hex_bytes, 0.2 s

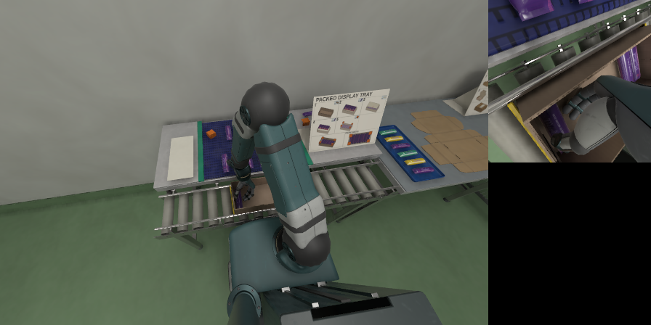R -15 774 313, -41 76 -51, 81 56 18, 35, tips 15 20 124, 21 70 126, 4 70 125. Base. Head -7 56. Camera 1610, 0 83 56, 100 0 0

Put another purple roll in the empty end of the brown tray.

78977A70F80B81381575C8007DA7FE7FF8657FF8008577FF800800800800800
